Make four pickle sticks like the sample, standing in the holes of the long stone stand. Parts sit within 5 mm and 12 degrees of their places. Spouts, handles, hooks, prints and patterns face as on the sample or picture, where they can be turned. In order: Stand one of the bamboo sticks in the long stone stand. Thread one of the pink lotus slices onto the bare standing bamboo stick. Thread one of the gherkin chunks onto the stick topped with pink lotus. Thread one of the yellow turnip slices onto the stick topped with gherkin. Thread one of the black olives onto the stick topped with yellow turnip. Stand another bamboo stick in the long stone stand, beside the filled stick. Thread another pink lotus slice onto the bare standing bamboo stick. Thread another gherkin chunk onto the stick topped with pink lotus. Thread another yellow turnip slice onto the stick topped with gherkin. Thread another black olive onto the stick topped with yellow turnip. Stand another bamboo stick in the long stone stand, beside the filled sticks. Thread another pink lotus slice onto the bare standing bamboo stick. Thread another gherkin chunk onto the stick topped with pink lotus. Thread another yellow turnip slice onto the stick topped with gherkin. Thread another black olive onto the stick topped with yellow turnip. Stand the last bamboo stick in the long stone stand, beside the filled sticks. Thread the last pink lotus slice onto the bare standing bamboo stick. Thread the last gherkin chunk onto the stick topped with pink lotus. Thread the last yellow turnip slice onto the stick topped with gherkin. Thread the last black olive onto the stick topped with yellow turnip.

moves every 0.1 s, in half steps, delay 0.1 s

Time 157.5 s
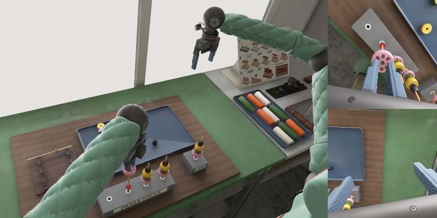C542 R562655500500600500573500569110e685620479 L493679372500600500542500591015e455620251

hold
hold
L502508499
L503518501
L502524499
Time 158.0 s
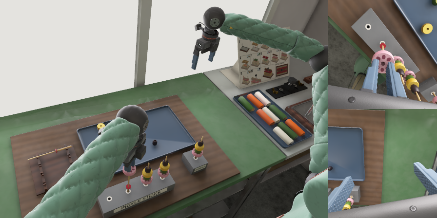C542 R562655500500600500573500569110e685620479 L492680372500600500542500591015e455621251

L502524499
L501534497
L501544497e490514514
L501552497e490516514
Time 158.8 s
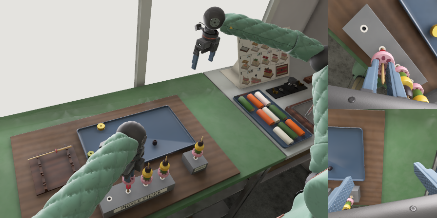C542 R562655500500600500573500569110e685620479 L492698372500600500542500591015e452627253

L501534497e493514514
L501518497
hold
hold
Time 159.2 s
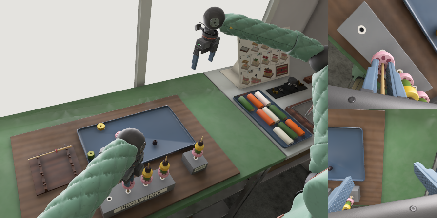C542 R562655500500600500573500569110e685620479 L492703372500600500542500591015e451628253

L502500499
L502500499499500498500
L503496498496500491500
L505490497493500483500
L505490497489500473500
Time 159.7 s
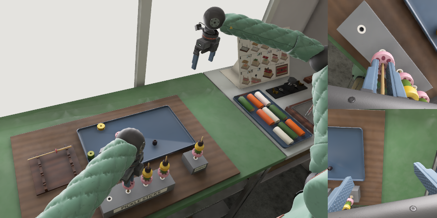C542 R562655500500600500573500569110e685620479 L493703372502600499542500591015e451629254

L507492496486500468500
L507494496485500467500
L507494496485500467500
L507496496486500468500e490518524
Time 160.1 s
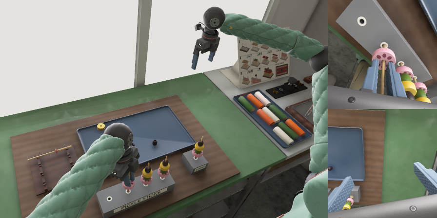C542 R562655500500600500573500569110e685620479 L494702371523597490542500591015e449633255

L507498496488500475500
L505504497492500484500
L502514496
L501520497
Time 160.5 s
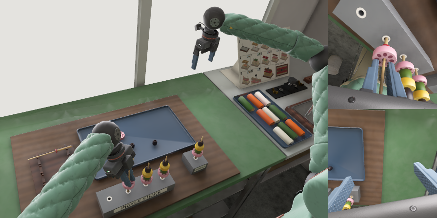C542 R562655500500600500573500569110e685620479 L494702371540590482542500591015e448636258

L502524499
L502516499
hold
hold
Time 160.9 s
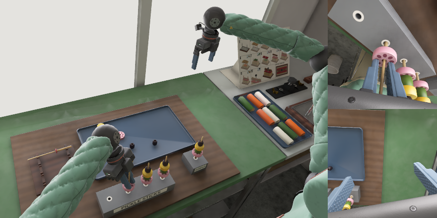C542 R562655500500600500573500569110e685620479 L494705371540590481542500591015e447638258

hold
L502494496
L499486498
L488480503
L473480511e500492517
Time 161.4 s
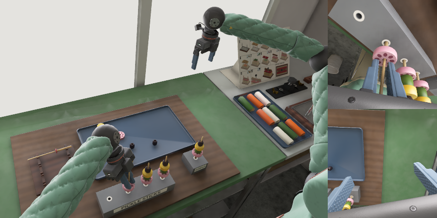C542 R562655500500600500573500569110e685620479 L494705371540590481542500591015e447637258

L457478522e498492523
L444476535500498500525e497492536
L444488557500492500500e495498557
L453506580501488497500e493502579
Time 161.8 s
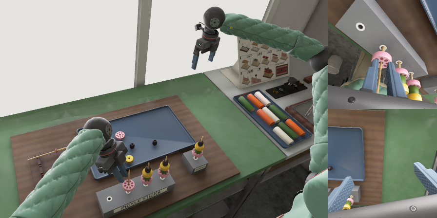C542 R562655500500600500573500569110e685620479 L484700377540590482541500591015e447635263

L465522594499484496500e492508595
L471528597499482496500e494510598
L472530598499480498500
L474530597501482497500
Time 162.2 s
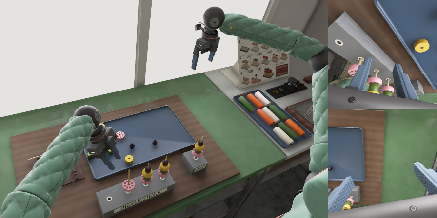C542 R562655500500600500573500569110e685620479 L477705396545588486530500595040e447636280

L474528597501482497500e501524598
L476530589501482497500e505524596
L480534574501484497500e504526582
L485538556501488497500
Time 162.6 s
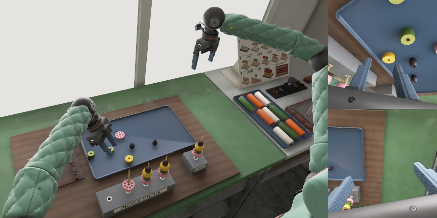C542 R562655500500600500573500569110e686620479 L472712416549587491518500598040e447640297

L491534533
L496528512500496500500
L498516501501498502500
L501510497
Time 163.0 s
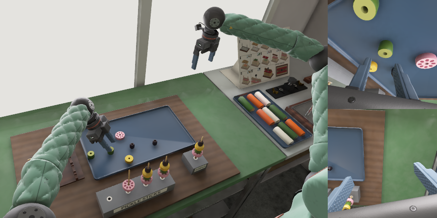C542 R562655500500600500573500569110e686620479 L470718422550586493514500599040e447643301

hold
hold
hold
hold
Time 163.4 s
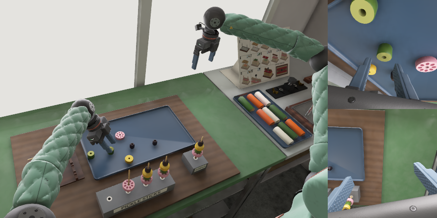C542 R562655500500600500573500569110e686620479 L470720422549587493514500599040e447644301

hold
hold
L499496498
L498496497
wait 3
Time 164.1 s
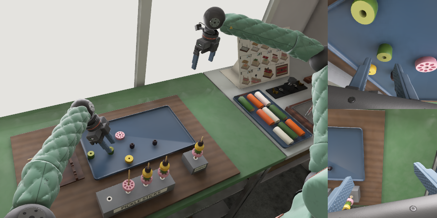C542 R562655500500600500573500569110e686620479 L470720422549587493514500599040e447644301

L501512497500500500497
L501526497
L501532497e499520520
L501526497e500516522
L501514497500500500497
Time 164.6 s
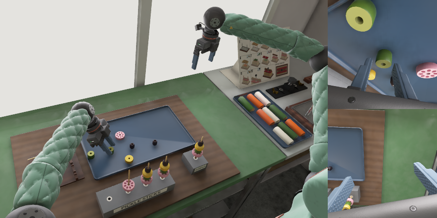C542 R562655500500600500573500569110e686620479 L470724422549587493514500599037e447646302

hold
L501498497500500500497
hold
L501498497500500500497
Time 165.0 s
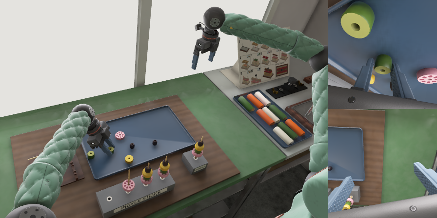C542 R562655500500600500573500569110e686620479 L470726422549587493514500599031e447646302

hold
L501498497502500499497
hold
hold
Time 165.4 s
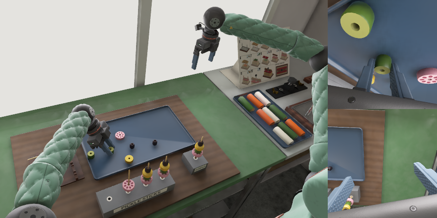C542 R562655500500600500573500569110e686620479 L470726422550586493514500599027e446647302

L501496497500500500497
hold
L501492497
L501482497
L499466496
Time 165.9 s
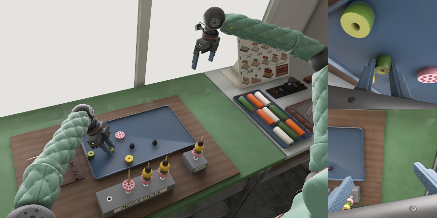C542 R562655500500600500573500569110e686620479 L470726422550586493514500599025e447646302

L501444494
L502422489e508470502
L505406472
L512404451
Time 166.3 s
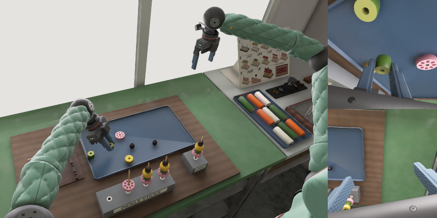C542 R562655500500600500573500569110e686620479 L470713421550586493514500599025e448639298

L518414427
L519424410e500474425
L520434402e502478421
L523436405e503484423
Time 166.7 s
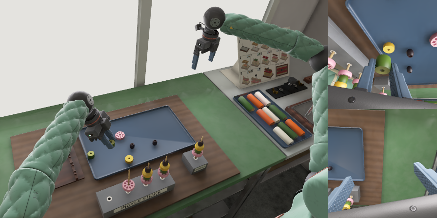C542 R562655500500600500573500569110e686620479 L473698408550587494514500599025e448635285

L524436404e504492420
L524436404e506492419
L522442411
L519446417
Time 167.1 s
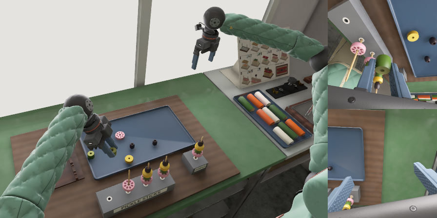C542 R562655500500600500573500569110e686620479 L478684387550587494514499599025e449631260

L515458437
L512466453
L509478470
L505486482
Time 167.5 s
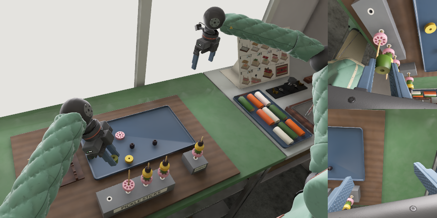C542 R562655500500600500573500569110e685620479 L481676375550587494514499599025e450632251

hold
L504496495
hold
hold
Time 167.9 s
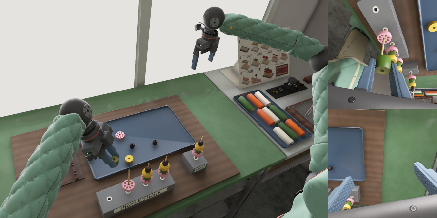C542 R562655500500600500573500569110e685620479 L481676373550586493514500599025e451632250

hold
hold
L503498501
L504498502
hold
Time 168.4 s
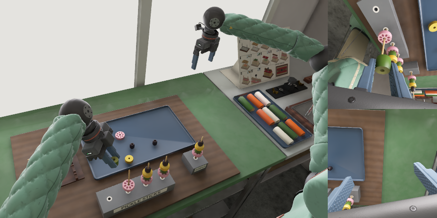C542 R562655500500600500573500569110e685620479 L481676373550586493514500599025e451632250

hold
hold
L517498496e501492512
L533498495
L548498492
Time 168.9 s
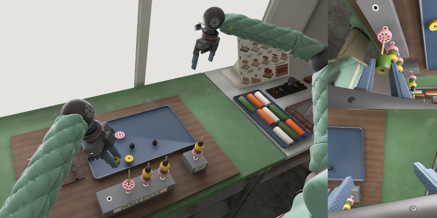C542 R562655500500600500573500569110e686620479 L484676373550586493514500599025e451631250

L552500491
L546504493
L531508496
L518512498
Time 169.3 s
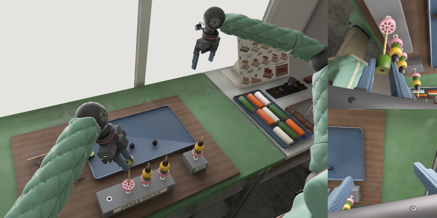C542 R562655500500600500573500569110e685620479 L493677372550586493514500599025e451630250

L509516496
L503518498
L501520497
L501526497e496504512
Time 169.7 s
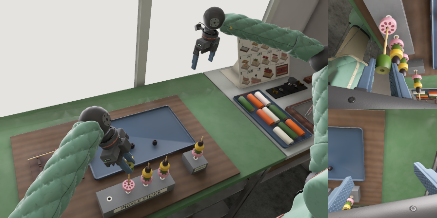C542 R562655500500600500573500569110e685620479 L494680372550586493514500599025e451632250

L502532499
L502540499
L502548499
L501554497
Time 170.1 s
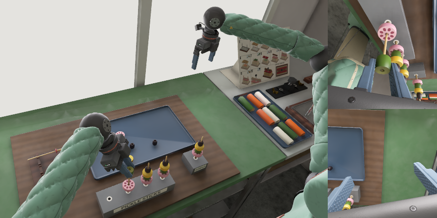C542 R562655500500600500573500569110e685620479 L494687372550586493514500599025e450633250

L501556497
L501554497e493516514
L501552497
L503542498
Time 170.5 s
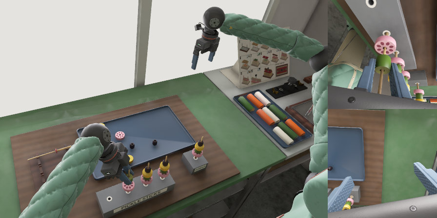C542 R562655500500600500573500569110e685620479 L494700372550586493514500599025e449638251

L502532499
L502518499
hold
L502502496
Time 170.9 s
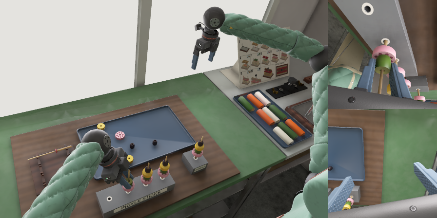C542 R562655500500600500573500569110e685620479 L494704372550586493514500599025e448640251

hold
hold
L502500499500500500517
L502498499
hold
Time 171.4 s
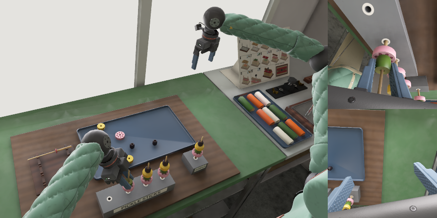C542 R562655500500600500573500569110e685620479 L494704372550586493514500599025e448640251

L503494498
hold
hold
hold
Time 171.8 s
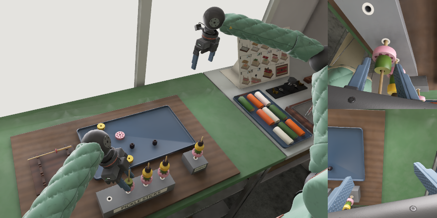C542 R562655500500600500573500569110e685620479 L494704372550586493514500599042e448640251

hold
hold
L486492500
L469484504
L449476513e498492518
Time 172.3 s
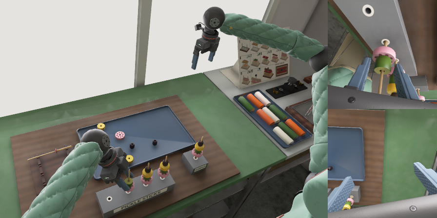C542 R562655500500600500573500569110e685620479 L492703372550586493514500599042e448640251

L442476525501500502507
L465494555499502503500
L495518585498504501500
L519534603500506500500e491490629
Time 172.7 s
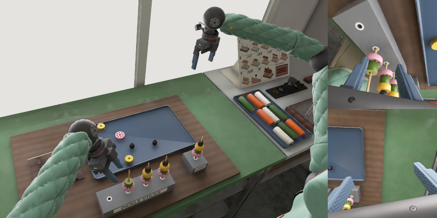C542 R562655500500600500573500569110e686620479 L483701380550587493515500599049e447638256

L525538604500506500500
L527536600501504502500
L528534595501504502500
L523538581503504501500e504516609
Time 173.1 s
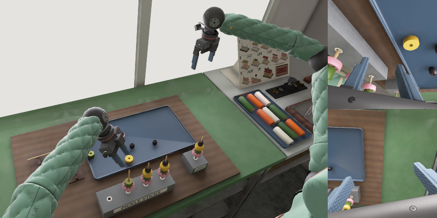C542 R562655500500600500573500569110e686620479 L488710404549587490519501598049e447637285

L518540563
L510538537
L503530515500500500500
L499520503
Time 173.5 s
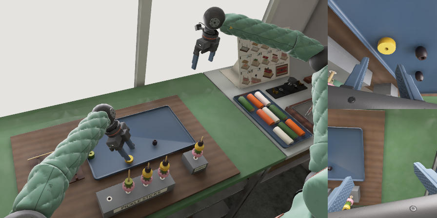C542 R562655500500600500573500569110e686620479 L491717413549586490520500598049e447639295

L502510499
L501502497
hold
hold
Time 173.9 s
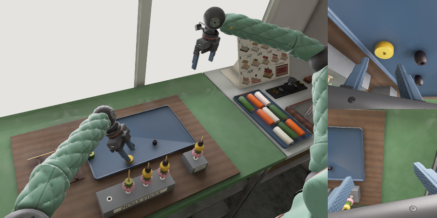C542 R562655500500600500573500569110e686620479 L491720414549586490520500598049e447641297

L501498497
hold
hold
L499498496
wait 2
L499496496
hold
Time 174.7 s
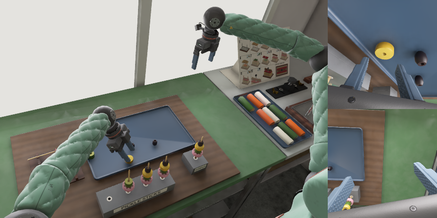C542 R562655500500600500573500569110e686620479 L491720413549586490520500598049e447641297

hold
L501508497
L501518497500500500495
L501524497
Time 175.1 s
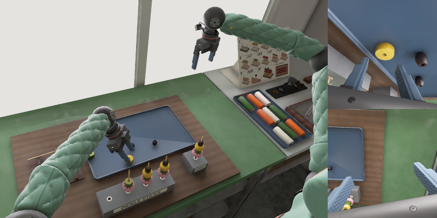C542 R562655500500600500573500569110e686620479 L491721413549586490520500598049e447641296

L499524498501500502495e500514517
L501522497e500512517
L501516497500500500495e500514517
Le498514516
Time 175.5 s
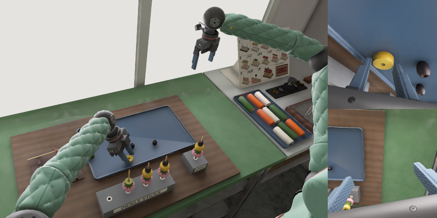C542 R562655500500600500573500569110e686620479 L491726413549587490520500598035e446643298

L499504496500500500495
hold
L501502497500500500495
hold
hold
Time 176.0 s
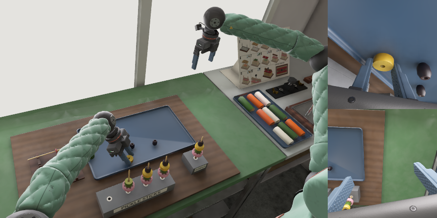C542 R562655500500600500573500569110e686620479 L491726413549587490520500598034e446644298

L501486497
L499468496
L499442496e506482501
L499422491e507472493
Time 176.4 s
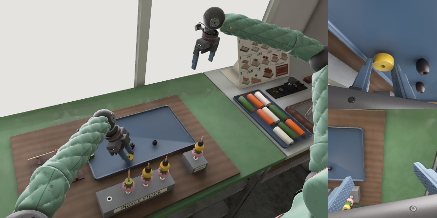C542 R562655500500600500573500569110e686620479 L491723413549587489520501598034e446643297

L496408476e507468481
L492406460e504472463
L487410439e502476446
L484420426e500484432
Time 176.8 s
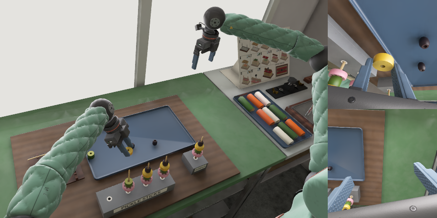C542 R562655500500600500573500569110e686620479 L489703406549587490520500598034e448634286

L481428419e501488430
L480432417e501494427
L482430416500502500500e504494427
L483432417e506496431
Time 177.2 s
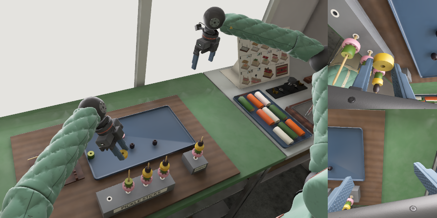C542 R562655500500600500573500569110e686620479 L485689390549587490520500598034e449631268

L486440425e506498441
L487450439e505500453
L490460453
L493474468
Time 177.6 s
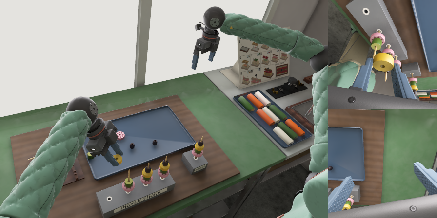C542 R562655500500600500573500569110e686620479 L482678377549587490521500598034e450631255

L497482481
L499488488
L503492493
L502496496
